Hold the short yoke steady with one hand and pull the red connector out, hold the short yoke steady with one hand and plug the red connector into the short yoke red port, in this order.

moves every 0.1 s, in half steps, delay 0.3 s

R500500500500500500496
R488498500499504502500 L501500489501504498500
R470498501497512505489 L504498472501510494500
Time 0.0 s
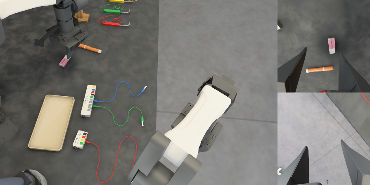C556 R554668311498600498423500564075 L439670405499600498423500563075

R445496504497520510500 L507496451504518489500
R421494506497528514491 L512492429507526483500
R408494509496534516500 L514492414507530479500
R401496509496536516492 L514496409507532479500
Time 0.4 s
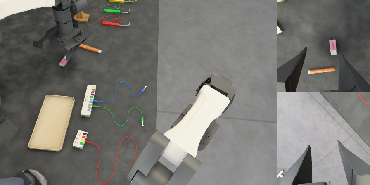C556 R550668311495600497427499568062 L440670402502600499426502567075

R401498509493536517500 L511500410507532479500
R402502507493536517491 L511502410507532479500
R404508508495536518500 L509502409507532479500
R405512507495536518492 L511506410508532482500
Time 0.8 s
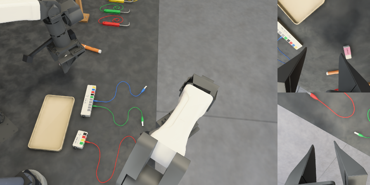C556 R532668313484599496444494583045 L443669385515599502441507581075

R406516509496536516500 L511508410508532482500
R407518510496536516496 L510510412507532479500
R407524510496536516500 L511512410507532479500
R410528510493536517500 L511516410506530481500
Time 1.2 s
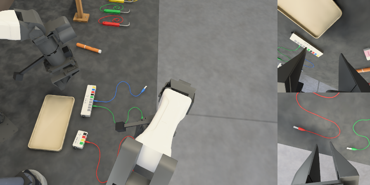C556 R513670315471596497467493594028 L445670367529596502462509592075

R410534510493536517500 L514520409506532481500
R414536512496536516500 L514524414507532479500
R423536510496534516500 L516528417507530479500
R435532510497528514500 L517532420506530481500
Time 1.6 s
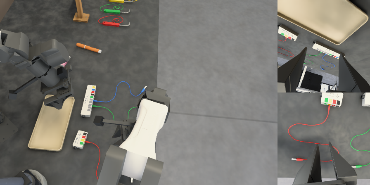C556 R495675317460592501492495600024 L448672349542591499484509598075

R449528509497522510500 L519532428507528483500
R461520504498516508500 L518532439507524483500
R476512503500510504500 L516528454505520487500
L511526467502516492500
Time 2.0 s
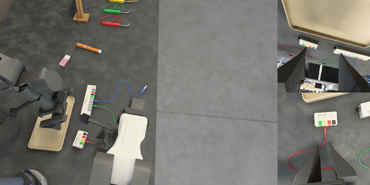C556 R480683319452587508514499599024 L452678332554584492507505600075

R496500500500502500500 L507518479503510495500
hold
hold
R498500499 L500504500
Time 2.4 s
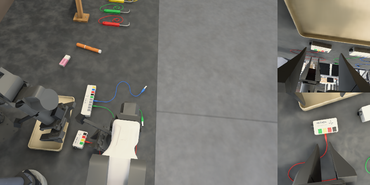C556 R477685319451586510520500598024 L455683324559579487520501598075

R498500499500500500496
R497504501499502502500 L507506499500500500500
R495512504496502503496 L519508499499500497500
R494518506495502504500 L528510495498502495500
R494520506494504506500 L532510495498502492500
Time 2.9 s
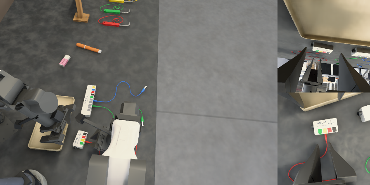C556 R476685319451586510520500598020 L456683323560579487520500598075

R494516506495504504500 L531512494498502492500
R497514505496504503500 L526518494498502492500
R498512503498504503500 L521522496498502495500
R499508502 L513524498498502495500
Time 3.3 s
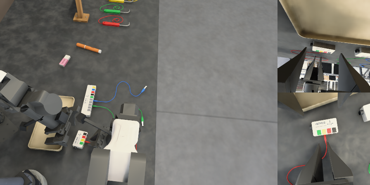C556 R476687320449586509522503598016 L459685323562578487521500598075

R498506499 L508520498
R498504499 L503516499
L503510499
R500502500497502501500
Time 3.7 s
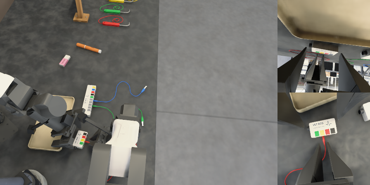C556 R476690321448585509525505597016 L465688322566573485522501598075

L499506502500500500500
hold
hold
hold
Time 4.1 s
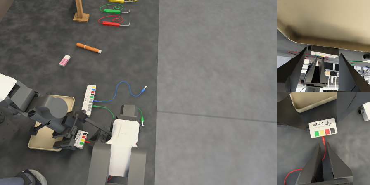C556 R475690321448585509524505597016 L465690321567573484522500597075

R496506500 L498500499499502497500
R493510501500500500500 L498500499498504495478
R495512502 L497500501
R496510500
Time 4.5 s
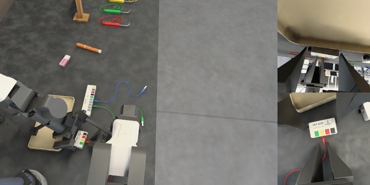C556 R475690321448585509525506597016 L465690321567573484522500597075

R497508498
R497508498500500500500
L495502502499500502500
L489508503500500504500
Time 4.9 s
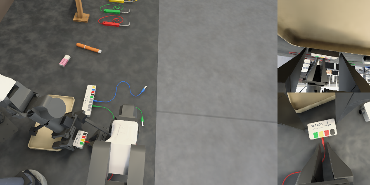C556 R474691321448585509525505597016 L465691321568572483524500597075

L489508503
L489508503
hold
hold
R498504499499500502484
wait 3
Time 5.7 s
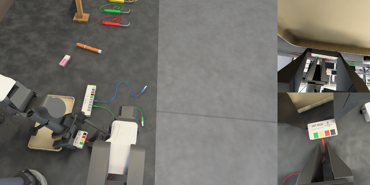C556 R474692321448585509525504597016 L465691321568572483523501597066

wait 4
R511508497497502496500 L473522508502500513500
R522512494495504493500 L456534512504500521500
R527516492494504490500 L444542515506500526500
R532518492493506487500 L433550518508500532500
R533520493492506486500 L425554520508500534500
R533520493493506484500 L421558523509500537500
R533520493 L420558524
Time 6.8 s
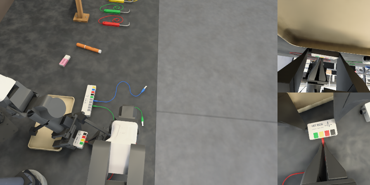C556 R475692321448585510525504597003 L464691321567572483524501597066

hold
hold
hold
R511508504497500496500 L448544515506498526500
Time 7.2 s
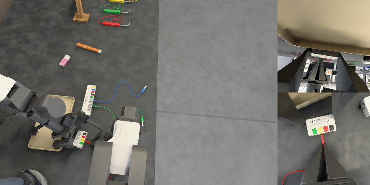C556 R477692321450586510527505596003 L464691321567572483524501597066

R507500513501500503500 L467530509505498516500
R505498516503498504500 L482520508501498510500
R501498514503498504500 L492510507502500505500
R496500511503498502500 L495510502500500504500
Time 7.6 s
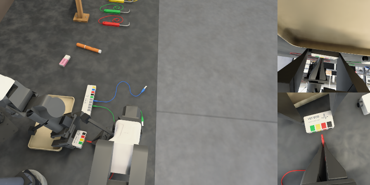C556 R478692322449586510527505596003 L464691321567572483524501597066

R493500508503498502500
R497500505
L492508502
hold
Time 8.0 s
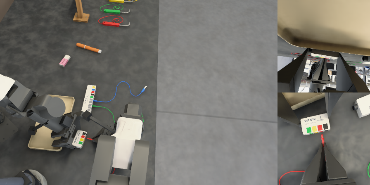C556 R478692324447584511526504597003 L464691321567572483524501597066

hold
R494500499497498501500
R490500497
hold
R496500503
R496500503
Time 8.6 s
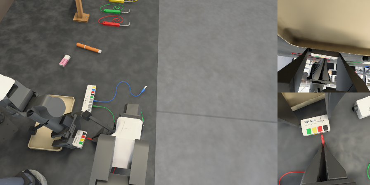C556 R477692324447584510525505597003 L464691321567572483524501597066

hold
R495500502
R492500502
hold
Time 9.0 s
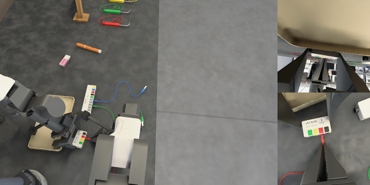C556 R476692324447584509525505597003 L464691321567572483524501597066

R493500501500498500500
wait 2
R476490503502496508500 L503502499500500500500
R457480504506494515500 L514494496498500495500
R445472504506492522500 L523486496497500489500
R436462504510488528500 L531478494496500486500
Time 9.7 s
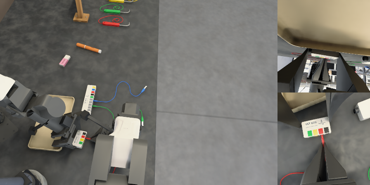C556 R476692324447584509525505597003 L464691321567572483524501597066

R430454502511484534500 L538472489495500481500
R424446501511484538500 L544468486494500478500
R422440500511484543500 L551462487493500476500
R418436500511482545500 L556458485492502473500
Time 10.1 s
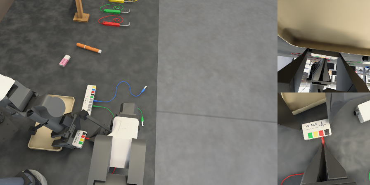C556 R474692324446584509525505597003 L464691322568572483524501597066

R418436500
hold
R418436500
hold
R419438501512484544500 L554460484
R432448503512486536500 L546468487494500478500
R447460505510488528500 L534478489495500484500
R460470505509492521500 L524486495497500489500
R473480503506496515500 L515494497497500494500
R485488503503498506500 L506500497498500499500
R496496500502498501500 L497506501501500503500
R504502500499500497500 L489514503502500505500
R510506499498502495500 L483518506501498510500
R511508497 L483520506
R509508496498500495500
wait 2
R504502497499500497500 L486514504501500507500
R499500497500500500510 L492510502500500504500
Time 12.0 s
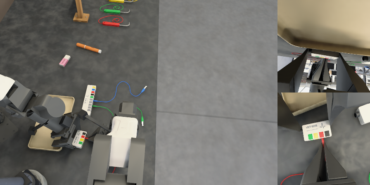C556 R474692325447584510525505597003 L464691321567572483524501597066

R501500498
hold
L492510502
hold
L500504500500500500500
R500498500 L505498498499500497510
R503492499 L504496500
R505484498 L502500501
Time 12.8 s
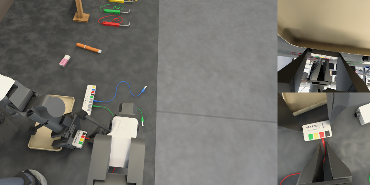C556 R474692324446584510525505597013 L464691321567572483524501597066

R504474500
R508464502501498498514
R513454501 L500490500
R517448498503500499539 L497480501
